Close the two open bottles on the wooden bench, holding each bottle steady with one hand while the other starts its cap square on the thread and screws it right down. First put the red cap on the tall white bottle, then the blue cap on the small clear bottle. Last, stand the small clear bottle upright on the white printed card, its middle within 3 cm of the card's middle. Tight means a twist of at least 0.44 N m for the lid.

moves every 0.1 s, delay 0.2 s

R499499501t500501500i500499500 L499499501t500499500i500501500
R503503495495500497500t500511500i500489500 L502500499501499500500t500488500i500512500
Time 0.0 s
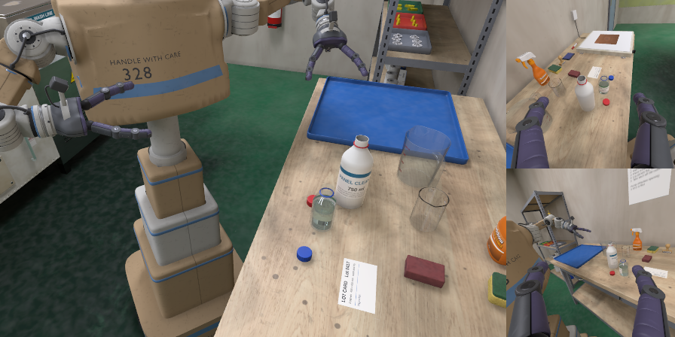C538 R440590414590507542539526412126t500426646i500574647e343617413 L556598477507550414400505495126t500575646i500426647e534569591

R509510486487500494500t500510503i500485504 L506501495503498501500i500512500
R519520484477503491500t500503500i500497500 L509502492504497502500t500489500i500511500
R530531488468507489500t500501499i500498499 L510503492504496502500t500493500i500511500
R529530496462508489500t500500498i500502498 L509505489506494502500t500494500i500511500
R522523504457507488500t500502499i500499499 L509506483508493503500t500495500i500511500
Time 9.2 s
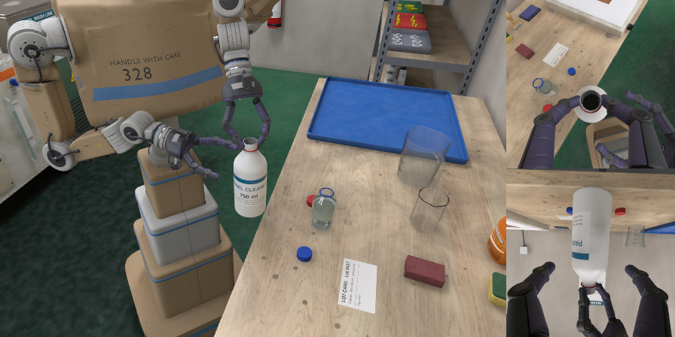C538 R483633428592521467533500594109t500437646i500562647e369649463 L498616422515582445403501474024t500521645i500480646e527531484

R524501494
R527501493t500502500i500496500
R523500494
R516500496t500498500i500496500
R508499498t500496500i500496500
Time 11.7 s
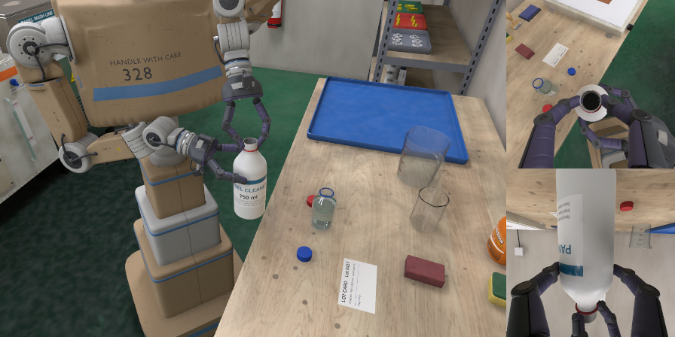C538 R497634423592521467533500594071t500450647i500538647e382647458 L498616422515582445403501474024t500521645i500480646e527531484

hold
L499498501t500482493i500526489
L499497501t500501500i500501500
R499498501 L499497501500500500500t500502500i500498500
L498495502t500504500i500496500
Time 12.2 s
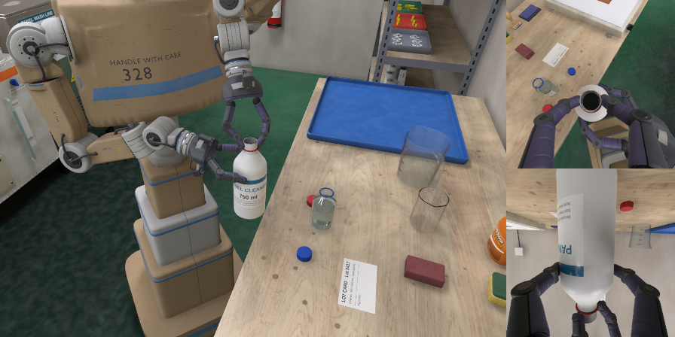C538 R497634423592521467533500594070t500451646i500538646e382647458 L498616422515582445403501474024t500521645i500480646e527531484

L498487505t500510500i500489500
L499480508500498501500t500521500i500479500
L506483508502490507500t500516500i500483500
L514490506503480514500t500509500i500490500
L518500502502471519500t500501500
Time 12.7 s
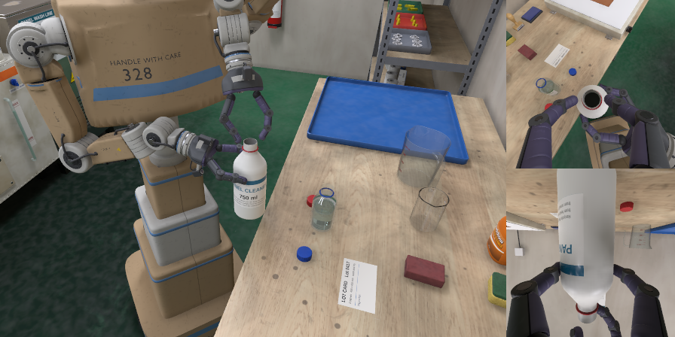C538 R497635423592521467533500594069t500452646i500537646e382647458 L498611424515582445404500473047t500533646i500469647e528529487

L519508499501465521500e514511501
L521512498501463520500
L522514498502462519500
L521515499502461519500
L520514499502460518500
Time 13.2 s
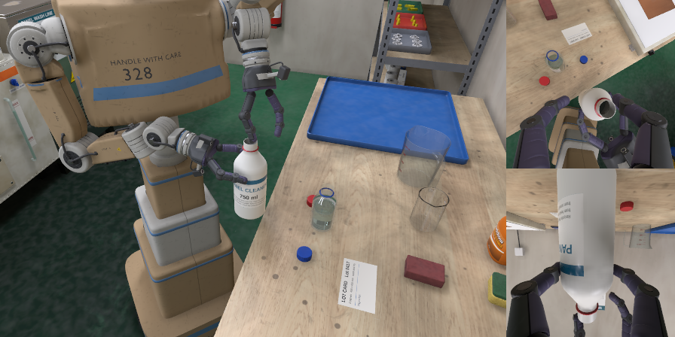C538 R497634423592521467533500594069t500452646i500537646e382647458 L508612424513589456436474428065t500542646i500459647e536532490

L519514500502460517500
L518514501501459515500
L516515502501460514500e506514496
L517518503502459513500
L521524506505460512500e506517495
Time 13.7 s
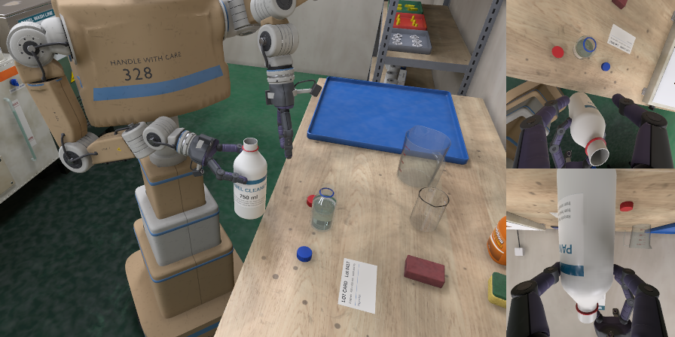C538 R497634423592521467533500594069t500452646i500537646e382647458 L520621424510595470512468406065t500542646i500459647e542542488

L524532509506460512500e505517495
L525537512507460510500
L524539514508461509500
L522542517508462507500
L520540517507465505500
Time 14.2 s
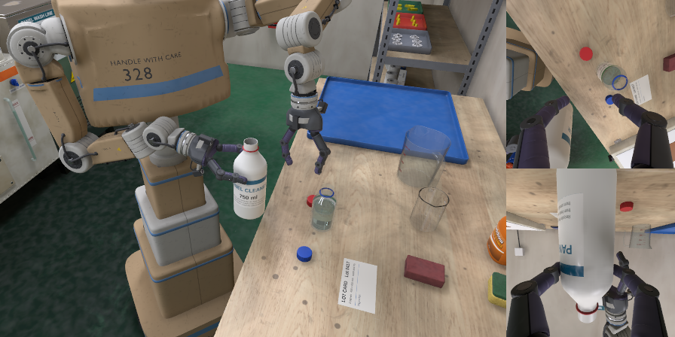C538 R497635423592521467533500594069t500452646i500537646e382647458 L532637427505599486580487441065t500541646i500459647e545551486

L515532515505471503500
L508521510504480502500
L502509505502490500500
L499501502
hold
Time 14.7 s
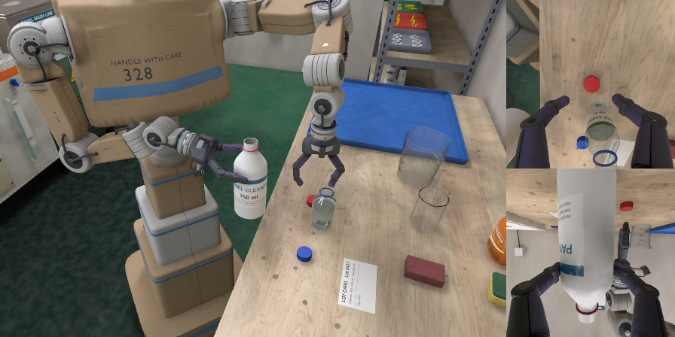C538 R497634423592521467533500594069t500452646i500537646e382647458 L542657435500600500600500494065t500541646i500459647e549565484

hold
hold
hold
hold
hold
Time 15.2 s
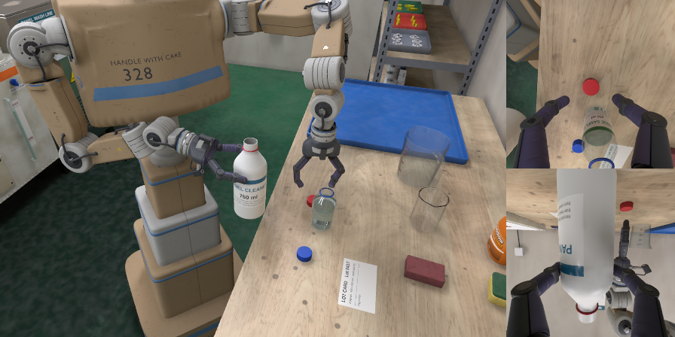C538 R497634423592521467533500594069t500452646i500537646e382647458 L543657435500600500600500497065t500541646i500459647e549566484

hold
L498498500
hold
hold
L498498501
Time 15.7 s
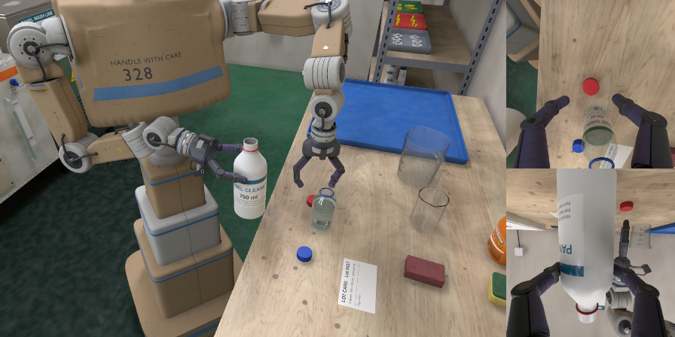C538 R497634423592521467533500594069t500452646i500537646e382647458 L542657435500600500600500497065t500541646i500459647e549566484

hold
L498500501t500495500i500505500
L498506501
L498514501t500495500
L499521501t500495500i500505500
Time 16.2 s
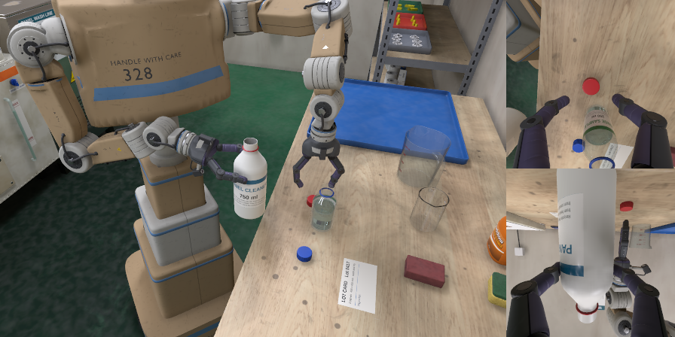C538 R497634423592521467533500594069t500452646i500537646e382647458 L542657435500600500600500497064t500541646i500460647e549566484

L499525502t500495500i500505500
L499522502499499500500t500495500i500505500
L498514502t500495500i500506500
L498507501t500495500i500506500
L498501501500500500500t500495500i500506500
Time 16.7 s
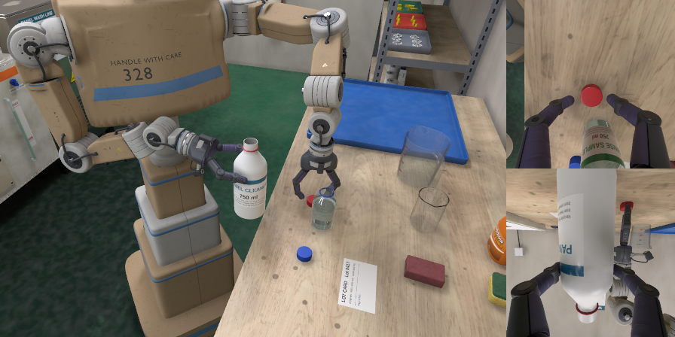C538 R497634423592521467533500594069t500452646i500537646e382647458 L542669435500600500600500497048t500532646i500467647e548573483

Lt500495500i500506500
L499498501t500495500i500506500
Lt500499500i500502500
Lt500497499i500506498
Lt500493498i500512496
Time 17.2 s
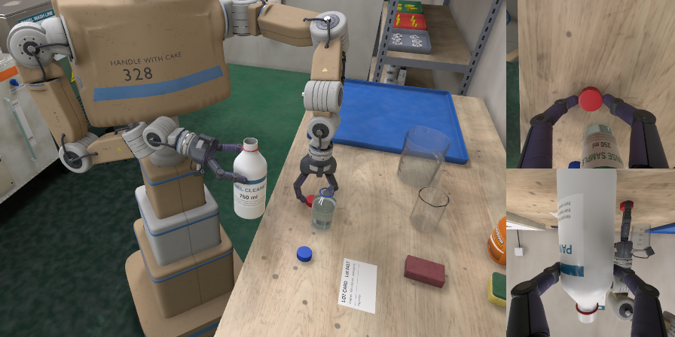C538 R497634423592521467533500594069t500452646i500537646e382647458 L542671435500600500600500497035t500526646i500474647e548575483

Lt500489497i500516495
hold
Lt500489497
hold
hold
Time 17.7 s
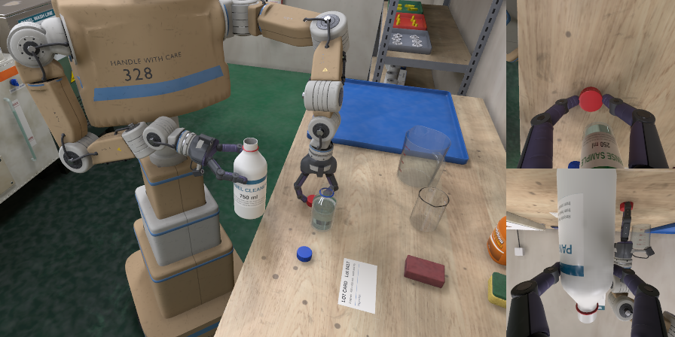C538 R497634423592521467533500594069t500452646i500537646e382647458 L542671435500600500600500497032t500525646i500476646e548575483

L497485500
L495470500500501500500e500480501
L489455498500502500500e498471501
L484449496500500500500e495469500
L484458496500483500500e493477497
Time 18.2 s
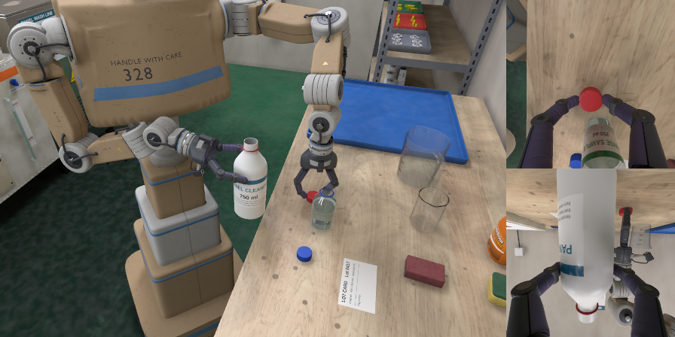C538 R497634423592521467533500594069t500452646i500537646e382647458 L542665435500600499600500497032t500525646i500476646e549570483

L485473496500463501500e492484495
L480471494500453501500e488479494
L474459492500451501500e483469494
L468451491499451501500e478464494
L466450491499452501500e475464494
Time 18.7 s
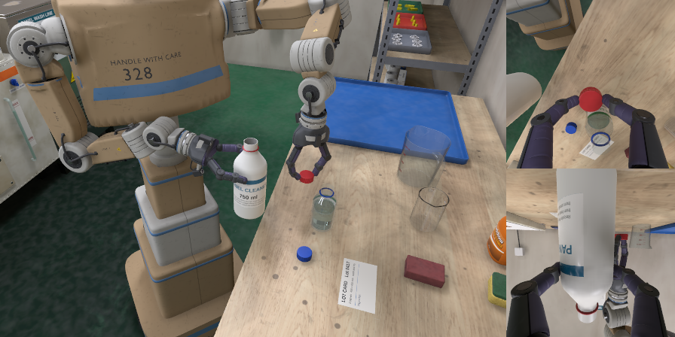C538 R497635423592521467533500594069t500452646i500537646e382647458 L534645433499600499592501539032t500525646i500476646e546557483

L467451491500452502500e471466495
L468451490500451502500e468467496
L470454491500452502500e468472497
L472458492499454503500e470476498
L480472495500463502500e479486498
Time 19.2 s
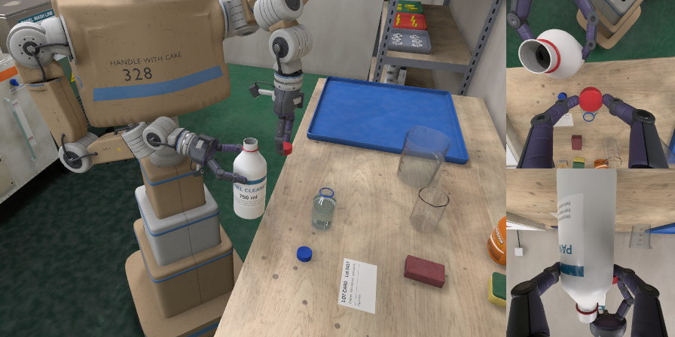C538 R497635423592521467533500594069t500452646i500537646e382647458 L517619428500600497525503597032t500525646i500476646e532537482

L489486498500475501500e489496496
L490493498500488501500
L487495497
L486501497500501500500
L487506498499502500500
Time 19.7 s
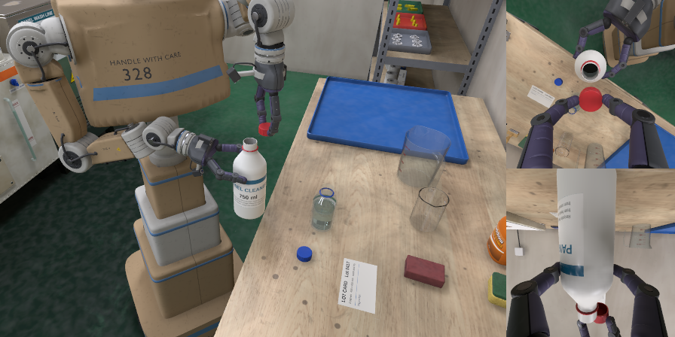C538 R497635423592521467533500594069t500452646i500537646e382647458 L507606425499600496468503595032t500525646i500476646e522530481

L492505499
hold
hold
hold
hold
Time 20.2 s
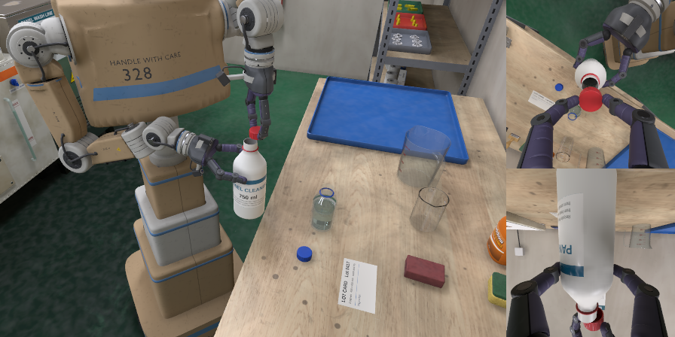C538 R497634423592521467533500594069t500452646i500537646e382647458 L502608423498600496470504595032t500525646i500476646e520531479

hold
hold
hold
hold
L499499502
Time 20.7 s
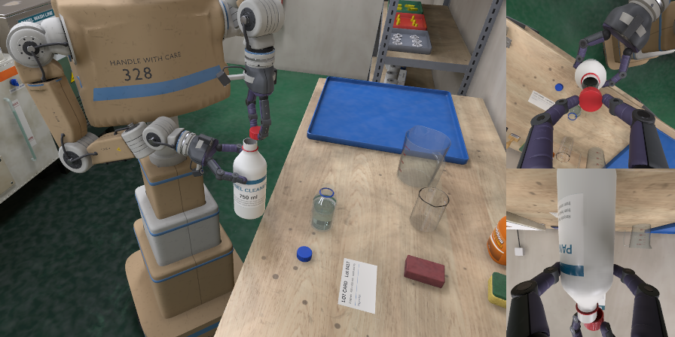C538 R497634423592521467533500594069t500452646i500537646e382647458 L502608423498600496470504595032t500525646i500476646e520531479

L500500502
hold
hold
hold
L497498501
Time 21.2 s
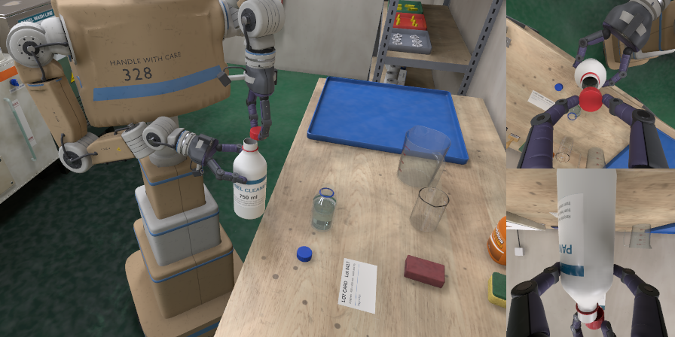C538 R497634423592521467533500594069t500452646i500537646e382647458 L503608424498600496470504595032t500525646i500476646e521531479

L495498500
L494499499
L494500499
L494500500
L494500500
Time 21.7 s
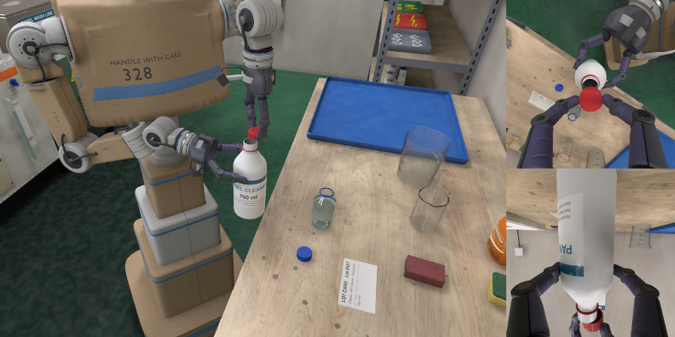C538 R497634423592521467533500594069t500452646i500537646e382647458 L501608423498600496470504595032t500525646i500476646e520532479

L494500499
L494500499
L495501500
L497503501
L499504501
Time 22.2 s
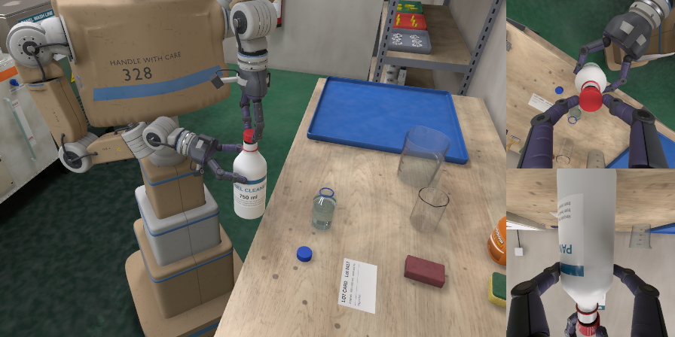C538 R497634423592521467533500594069t500452646i500537646e382647458 L499609422498600496470504595032t500525646i500476646e518532477

L500504501
L499504501
L499504501
L499504501
L499504501
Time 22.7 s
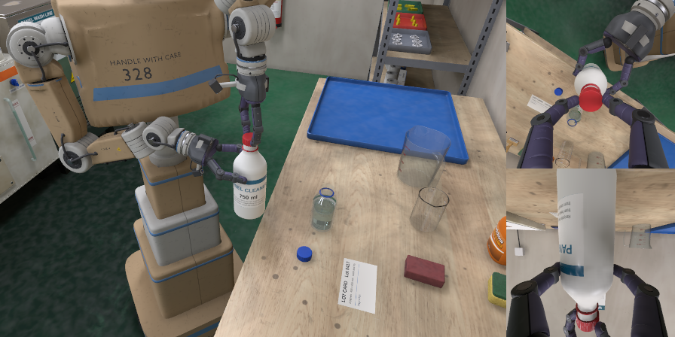C538 R497634423592521467533500594069t500452646i500537646e382647458 L498612422498600496470504595032t500525646i500476646e518534477

L499504501
L499504501
R499498501 L499498501
L499497502
hold
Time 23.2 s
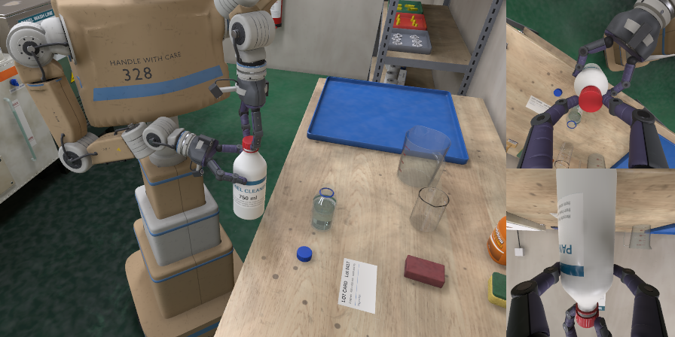C538 R497635423592521467533500594069t500452646i500537646e382647458 L498614422498600495469504595032t500524646i500476646e519535476

hold
hold
hold
R499498501 L499499501500502500500t500487495i500518494
L499499501500514499500t500477490i500533486
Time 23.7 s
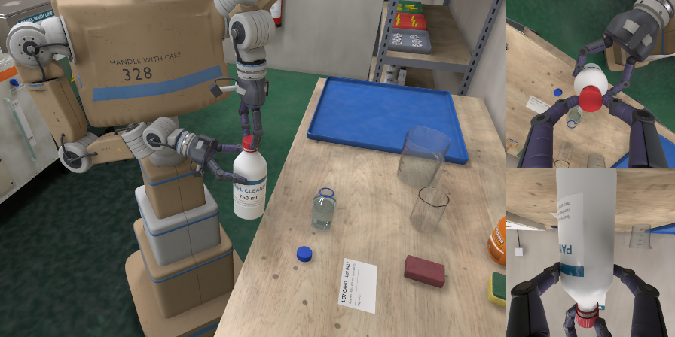C538 R497635423592521467533500594069t500452646i500537646e382647458 L498613422498600495470504595032t500524646i500476647e519535476

R499498501500500500500 L499500501500529498500t500466483i500547473
L498500502499543498500t500466483i500548472
L499499502499551498500t500467483
L499500501500554498500
L499500501500555497500
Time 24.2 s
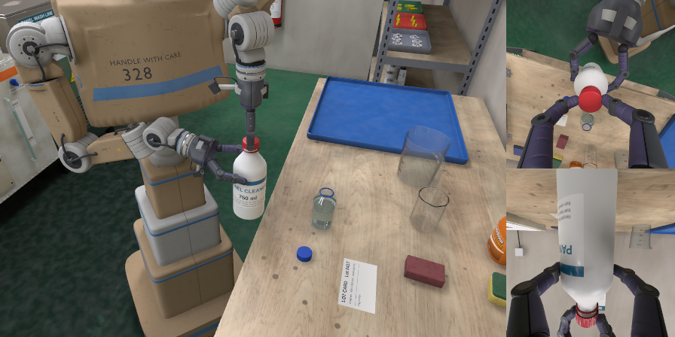C538 R497635423592521467533500594069t500452646i500537646e382647458 L498614422499600495509505599030t500523645i500476646e518533477

L499500501499556497500t500470485i500544476
L499500501499556498500t500467483i500547472
L499499501500555497500
L499499501499556497500
L499500501499556497500
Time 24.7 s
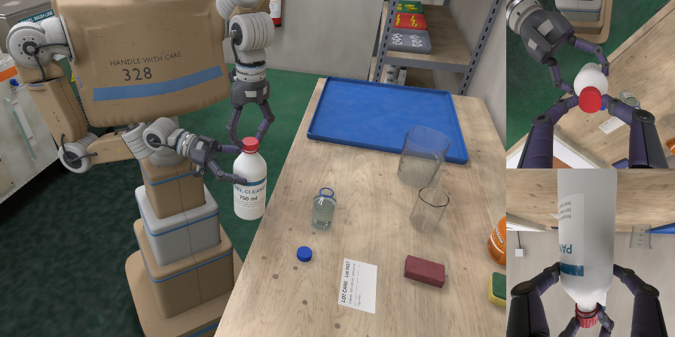C538 R497635423592521467533499594069t500451646i500537647e382647458 L498614422498600495590504544029t500523645i500476646e516530479

L499500501499555497500
L499500501499555497500
L499499501499556497500
L499499501499555497500
L499500501499557497500
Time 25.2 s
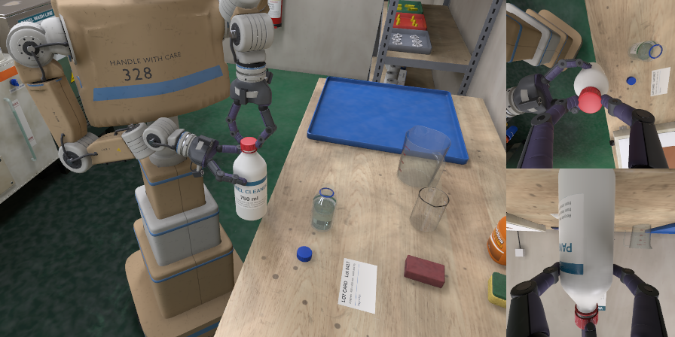C538 R497635423592521467533499594069t500451646i500537647e382647458 L498615422498600496583499444029t500522645i500476646e512526481

L499500501499556497500
L499500501499554498500
L499500501499555498500
L500500501499555498500
L499500501499550498500
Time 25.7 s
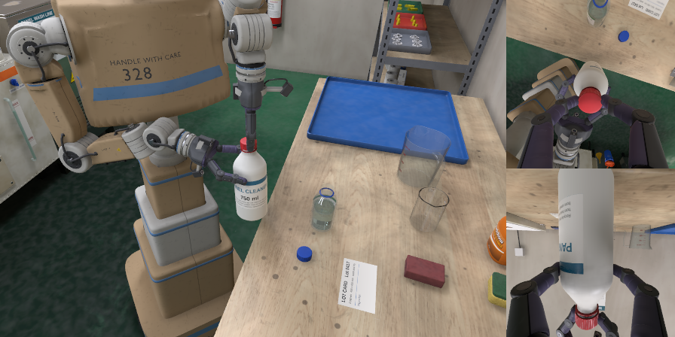C538 R497635423592521467533500594069t500451646i500537647e382647458 L498615422498600496494496400029t500522645i500476646e507523482

L499500502499544498500
L499500502499537498500
L499500502499531499500
L499500502499525500500
L499501502499522500500
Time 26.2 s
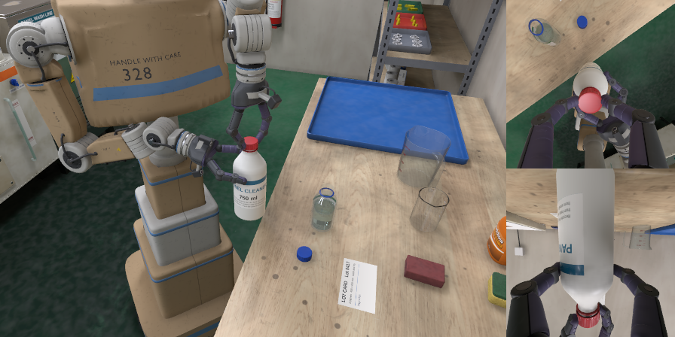C538 R497635423592521467533501594069t500452646i500537647e382647458 L498615422499600496419497441029t500522645i500477646e503522482

L499501502499520500500
L499500502500519499500
R499499501500500500500 L499499501500499500500
L499499501
hold
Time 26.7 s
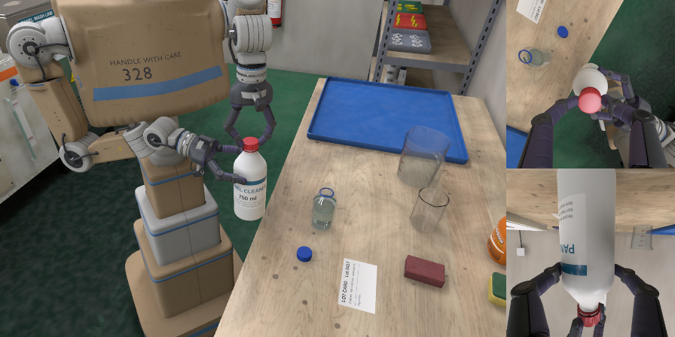C538 R497635423592521466535501594069t500453646i500539647e382647459 L498615422499600496403498477029t500523645i500476646e504522482

Rt500524498i500460486
R499498501
Lt500470486i500544476
Lt500486495i500522492
L499498502t500501500i500500501
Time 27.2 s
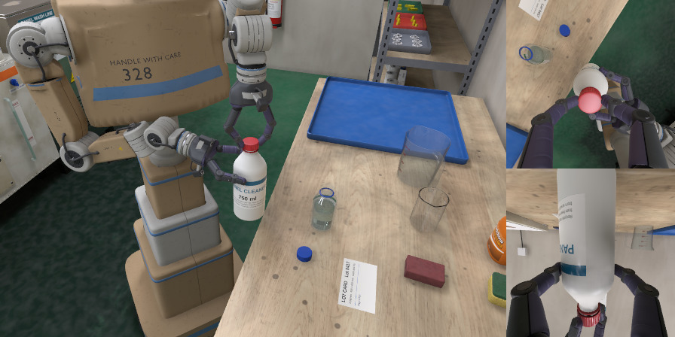C538 R497635423591521465535501594069t500453646i500538647e382647460 L498615422499600496405498469029t500522645i500476646e505522482

L499498502497501499500t500502500i500498500
L499499503492502498500t500503500i500496500e508496507
L499499503487502496500t500507500i500491500e515494512
L499499504483501494500t500509500e519494514
Rt500527497 L498499504481501494500t500506501e520496514
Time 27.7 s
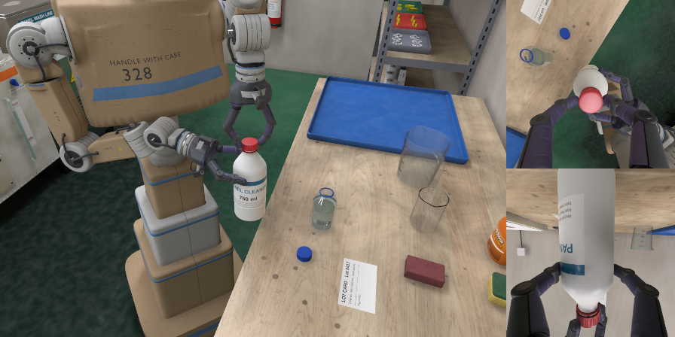C538 R497636422591521466535501594069t500452646i500538647e382647459 L498615422500600491405497470036t500527645i500474647e506521484

L498499504480502494500i500498500e519499511
L499499503480502493500e518503506
L498499503481501494500t500499500e516506500
L498500502484501495500e511507497
L499499501488501496500
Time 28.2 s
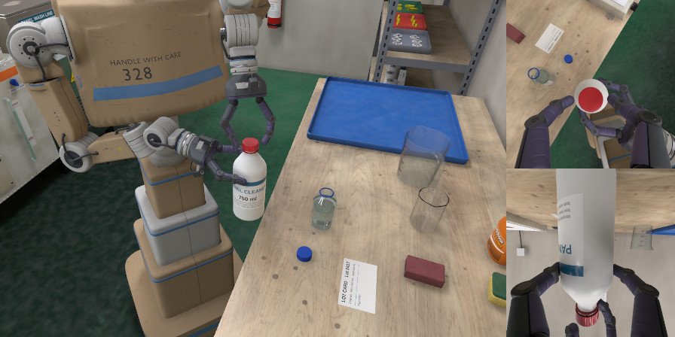C538 R497635423592521466535501594069t500451646i500537647e382647459 L498615422509590457403497474051t500534646i500467647e516519491

L498499501493501498500e502504497
hold
L499499501
hold
hold
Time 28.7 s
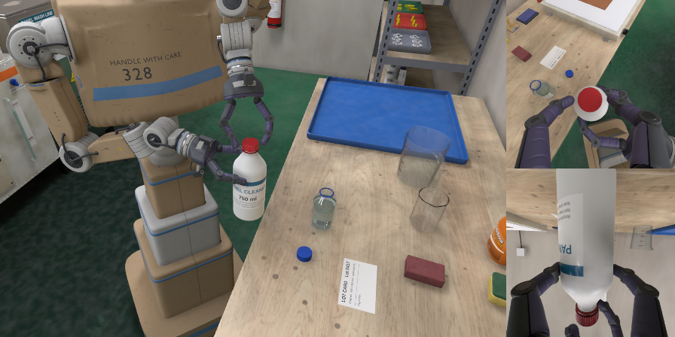C538 R497635423592521466534501594069t500451646i500537647e382647459 L498615423512580441403497476050t500533646i500467647e519521490

L499499501500499499500t500497500i500503500
L499499501500498499500t500495500i500505500
Lt500495500i500505500
Lt500495500i500506500
Lt500495500i500506500
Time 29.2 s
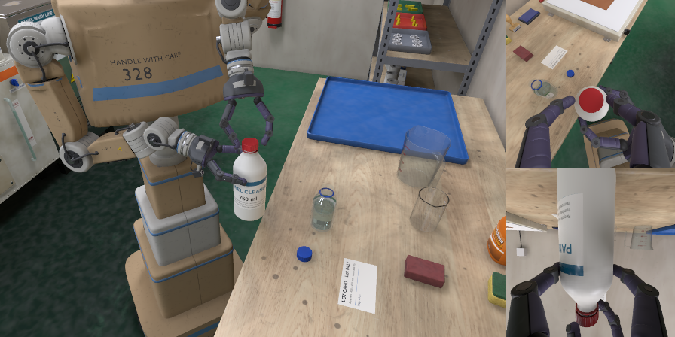C538 R497635423592521466535501594069t500451646i500537647e382647459 L498615423513580441403498475046t500531646i500469647e518521489

Lt500495500i500506500
Lt500495500i500506500
Lt500493498i500510497
Lt500480492i500529487
Lt500469484i500544474
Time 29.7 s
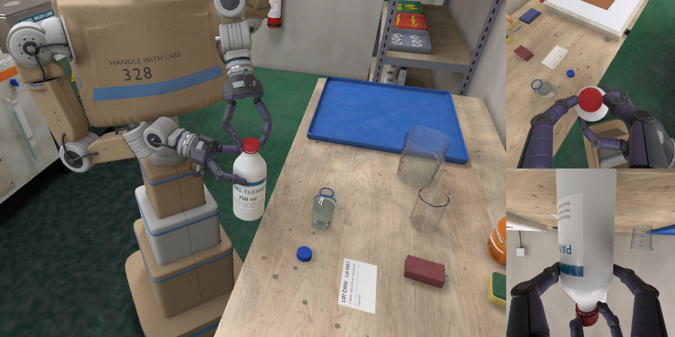C538 R497635423592522466534501594069t500451646i500537647e382647459 L498615423514580441403498475034t500525647i500475647e518521489

Lt500466482i500547471
Lt500466483i500548471
hold
hold
hold
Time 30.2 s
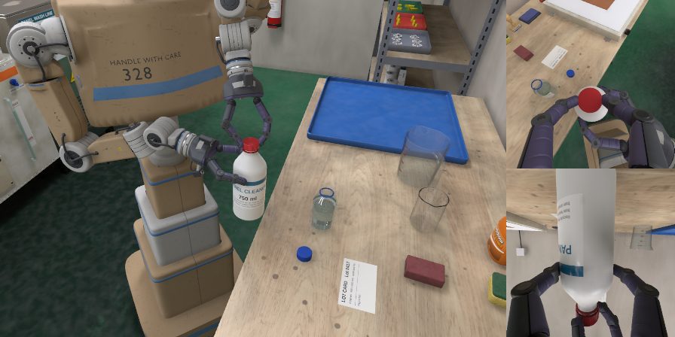C538 R497635423592521466534501594069t500451646i500537647e382647459 L498615422514580441403498475029t500523645i500477646e518521489

hold
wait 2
Rt500514500i500480496 L499497501
R498498501t500499500i500499500
R497498502t500498500i500502500 L499496501
R496499502t500496500i500503500 L499496501
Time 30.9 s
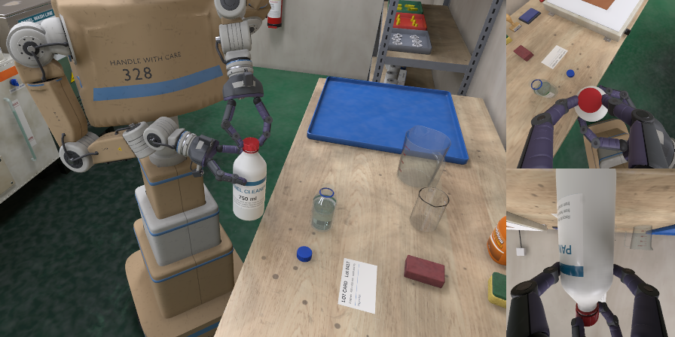C538 R497635423592521466534501594070t500451646i500537647e382647459 L498615422514580441403498475029t500523645i500477646e518521489

R491499504t500491500i500514500 L503496501
R485500505t500484499i500523499 L509497502
R479502507500499499500t500492500i500519499 L515495505500499499500
R477506508t500499500i500509499 L522491509
R481508507t500504500i500501500 L529488513500498500500e533506522
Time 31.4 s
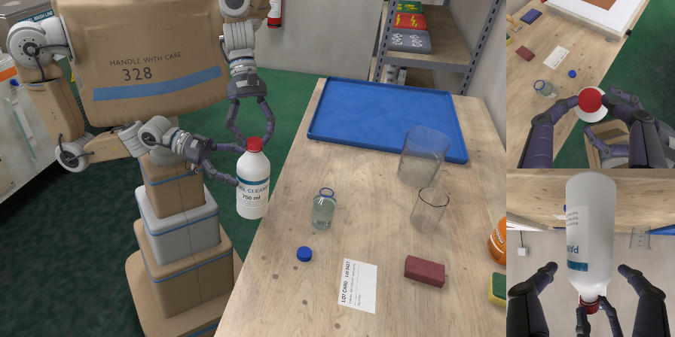C538 R494635424592521466534501594094t500441646i500551647e379648460 L500615422514580441403498475029t500523645i500477646e520521490

R487510506 L535485518500497500500e540509528
R494506503i500499500 L540485522501497500500e539513533
Ri500499500 L541485524501497499500e540517537
R499499501 L542486524501497499500e536520538
L543488523501496500500
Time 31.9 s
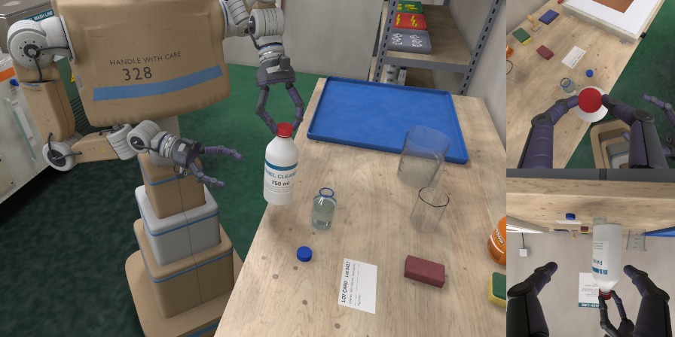C538 R485640427592521467534500594103t500440646i500560646e369648462 L520609431516580443405498470029t500523645i500477646e537524503

R498499501 L543492519501496500500e526524533
L544496515501496499500e523526528
L543502510501497499500e517525521
L542507505501497499500e515526515
L538511502500497499500
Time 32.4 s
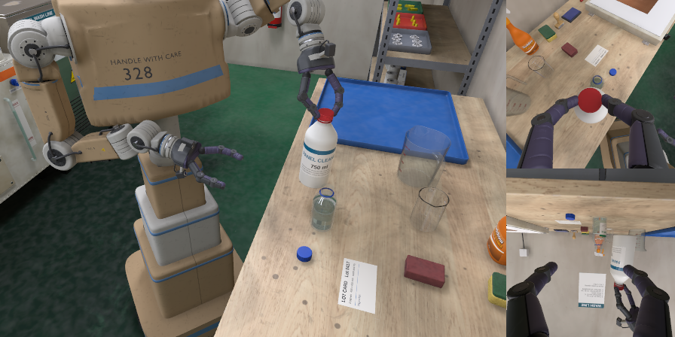C538 R485640427592521467534500594102t500440646i500559646e368648463 L545606440520581445407499464029t500523645i500477646e555537523

L534514500500497499500
L526515498500498499500
L518515498
L511514499500499499500e506516498
L506511500
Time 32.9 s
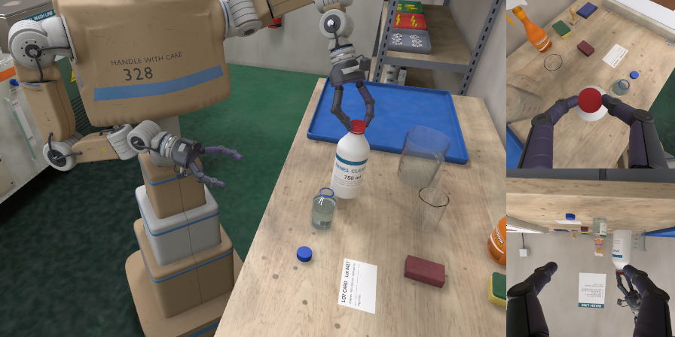C538 R485640427592521467534500594102t500440646i500559646e368649462 L564615439523582447408500461029t500523645i500477646e561548528

L502508500
L500504500
hold
L498498501
hold
